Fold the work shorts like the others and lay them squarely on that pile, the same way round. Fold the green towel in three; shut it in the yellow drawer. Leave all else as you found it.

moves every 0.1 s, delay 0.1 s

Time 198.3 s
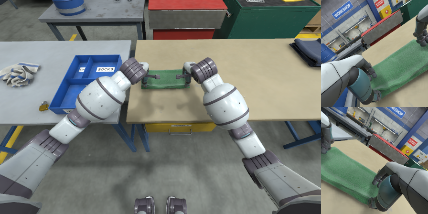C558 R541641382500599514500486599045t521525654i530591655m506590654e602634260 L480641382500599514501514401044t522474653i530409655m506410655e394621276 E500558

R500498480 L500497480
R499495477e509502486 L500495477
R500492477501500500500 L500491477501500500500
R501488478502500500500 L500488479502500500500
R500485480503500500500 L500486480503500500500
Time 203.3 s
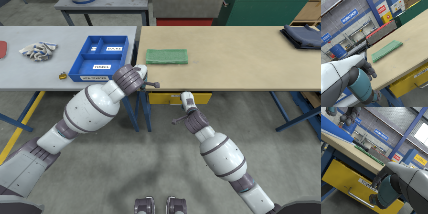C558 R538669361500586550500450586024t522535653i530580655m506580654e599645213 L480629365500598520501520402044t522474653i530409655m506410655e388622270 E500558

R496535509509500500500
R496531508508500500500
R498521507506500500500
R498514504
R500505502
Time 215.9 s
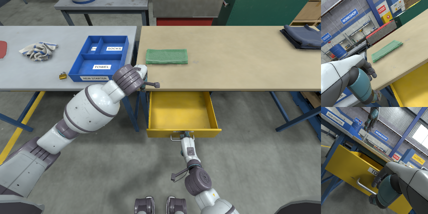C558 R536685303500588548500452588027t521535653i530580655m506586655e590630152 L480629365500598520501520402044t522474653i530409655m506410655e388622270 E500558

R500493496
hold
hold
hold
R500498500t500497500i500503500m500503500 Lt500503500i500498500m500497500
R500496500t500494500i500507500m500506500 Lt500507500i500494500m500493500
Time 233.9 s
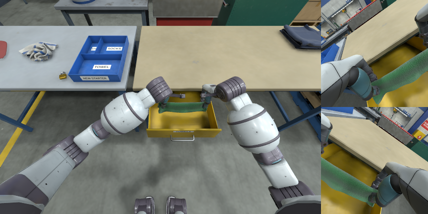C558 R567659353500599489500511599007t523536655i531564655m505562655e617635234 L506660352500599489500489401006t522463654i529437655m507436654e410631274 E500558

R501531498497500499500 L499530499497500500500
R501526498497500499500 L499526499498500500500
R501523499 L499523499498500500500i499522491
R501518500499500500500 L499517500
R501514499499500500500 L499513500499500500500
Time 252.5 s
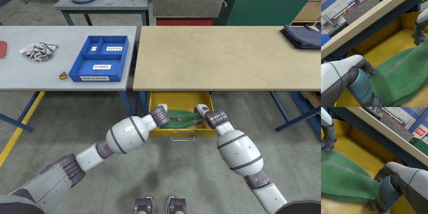C558 R566695348500600502500498600071t521512655i529604656m506603656e610640214 L506693347500600497500497400072t522489653i530396655m506396654e409638259 E500558

Rt501479497i500523496m500527498
Ri501514496m500519497
Ri501508497m500514497
Ri500502499
Ri500497501m500503499
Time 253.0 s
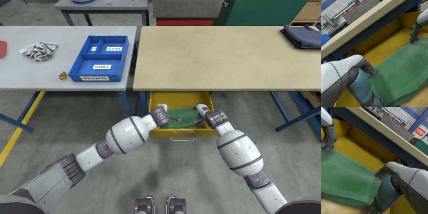C558 R566695348500600502500498600119t522487652i530635652m506637653e610640214 L506693347500600496500496400072t522489653i530396655m506396654e409638258 E500558

Ri500496502m500499500
Ri500498501m500497500
Rm500496501
Rm500495501
Ri500499500m500495501
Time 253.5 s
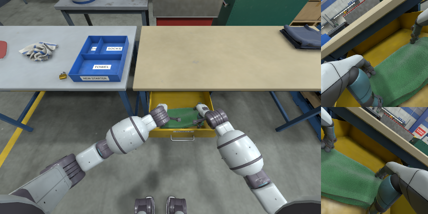C558 R566695348500600502500498600119t522486652i530629654m506635653e610640214 L506693347500600496500496400072t522489653i530396655m506396654e409638258 E500558

R500501499m500495501
Rm500496501
Ri500503499m500496501
Ri500505498
Ri500506498
Ri500506498
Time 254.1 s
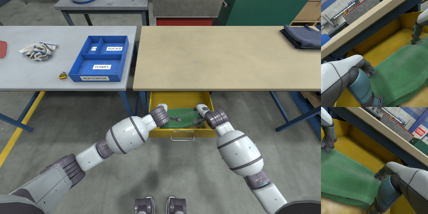C558 R566695348500600502500498600119t522486652i530626655m506630654e610640214 L506693347500600496500496400072t522489653i530396655m506396654e409638258 E500558

Ri500507498
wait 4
Ri500502499
hold
Ri500502499m499498501
hold
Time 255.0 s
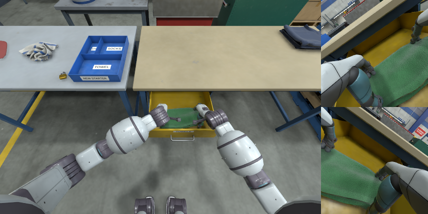C558 R566695348500600503500497600119t522486652i530629654m505630655e610640214 L506693347500600496500496400072t522489653i530396655m506396654e409638258 E500558

hold
Rm500499500
hold
Ri501504498
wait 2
Rm500499500
Rm501500500
Ri500505498m501500500
Ri500506497
R500500499
R500498499m499500500
R500495500
R500488500500500500500
R499481500i500502499
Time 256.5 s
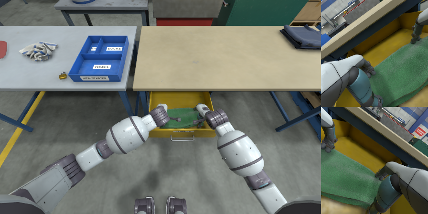C558 R566694348500600502500498600119t522486652i530629654m505630654e611640214 L506693347500600496500496400072t522489653i530396655m506396654e409638258 E500558

R500473499501500500500i500501500
R502467499m501500500
R505462499501500500500
R508461499501500500500e517490505
R513462498e520488504
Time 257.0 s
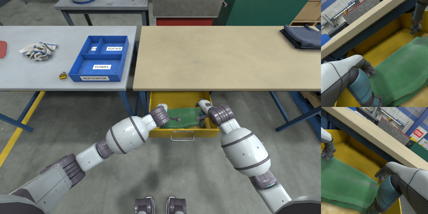C558 R567678347500600504500496600119t522486652i530630654m506630654e616637214 L506693347500600496500496400072t522489653i530396655m506396654e409638258 E500558

R518463499501500500500
R522467499
R525472499
R529478499500499500500
R533483500
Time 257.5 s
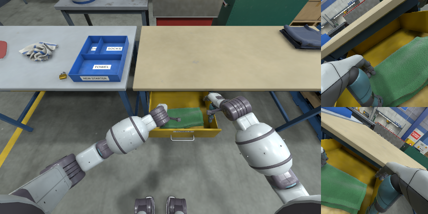C558 R577662346500600506500494600119t522486652i530630653m506630654e626630214 L506693347500600496500496400072t522489653i530396655m506396654e409638258 E500558

R537489500501499500500
R539492500
R541497500
R542499501500499500500
R542502501
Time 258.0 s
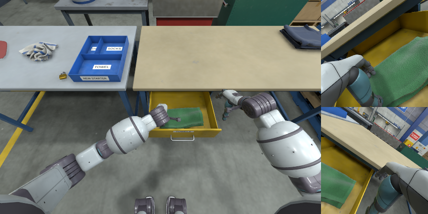C558 R596657346500600507499493600119t522486652i530630653m506630654e638620210 L506693347500600496500496400072t522489653i530396655m506396654e409638258 E500558

R540504501500499500500
R534504500500499500500
R529503500
R519502500
R511501501501500500500
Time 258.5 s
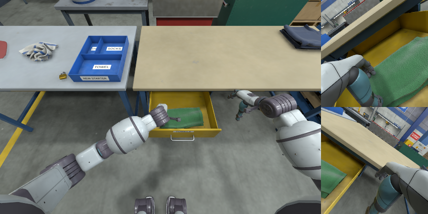C558 R614659346500600507497493600119t522486652i530630653m506630654e645612206 L506693347500600496500496400072t522489653i530396655m506396654e409638258 E500558

R504501500
hold
hold
hold
R498500500t499503501i500494501m500497500
R494500501t499507501i500492501m500493500
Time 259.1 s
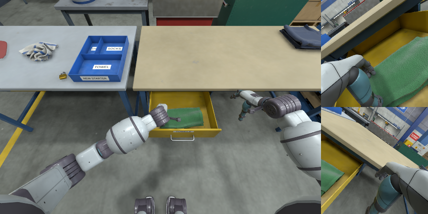C558 R615659347500600507497493600119t522486652i530630654m506630654e645612205 L506693347500600496500496400072t522489653i530396655m506396654e409638258 E500558

R488499502t500510501i500493501m500490500
R482498502499500500500t500507501i500495500m500495500
R475497502t500504500m500495500
R470496504t500506501i500495500m500498500
R466498504t500501500i500499500
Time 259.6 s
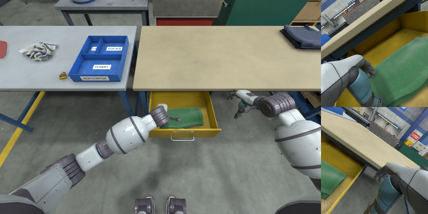C558 R607658347500600507497493600103t521496653i530619655m506621654e642616209 L506693347500600496500496400072t522489653i530396655m506396654e409638258 E500558

R464499505499501500500
R462502504
R462504505i500501500
R462508504499501500500
R463511505
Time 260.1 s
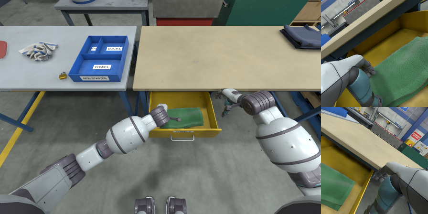C558 R589658350500600506498494600102t522497653i530619655m506620654e632626216 L506693347500600496500496400072t522489653i530396655m506396654e409638258 E500558

R463516504499501500500
R466520504499501500500
R472524503
R478528503
R485533502
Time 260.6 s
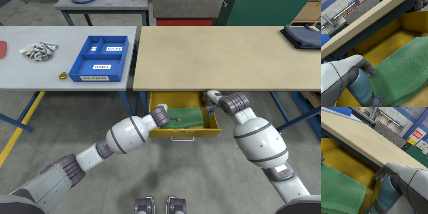C558 R572668352500600504500496600102t522497653i530619655m506620654e620635220 L506693347500600496500496400072t522489653i530396655m506396654e409638258 E500558

R490535501500500500500
R497536500
R499534499
R501528500
R500522500
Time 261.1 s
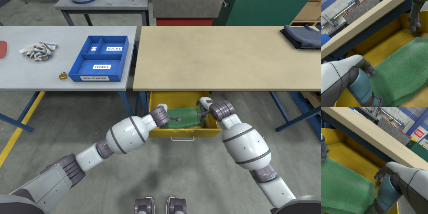C558 R569685352500600503500497600102t522497653i530619655m506620654e614638218 L506693347500600496500496400072t522489653i530396655m506396654e409638258 E500558

R500515500
R500509500
R500504500
hold
hold
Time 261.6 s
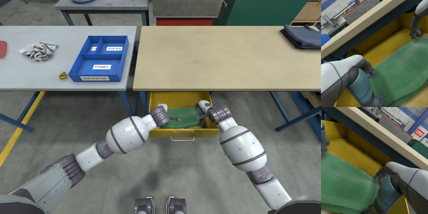C558 R569691352500600504500496600102t522497653i530619655m506620654e613639217 L506693347500600496500496400072t522489653i530396655m506396654e409638258 E500558

hold
R500501500
R500503500
R500505500
R500507500
R499509500
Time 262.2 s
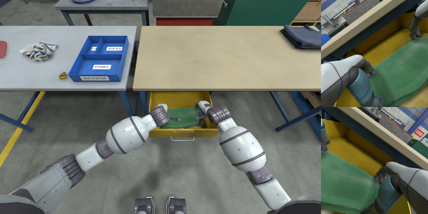C558 R569693353500600504500496600102t522497653i530619655m506620654e612639217 L506693347500600496500496400072t522489653i530396655m506396654e409638258 E500558

R499509501
R500507501
R500504500
hold
Rm499499500
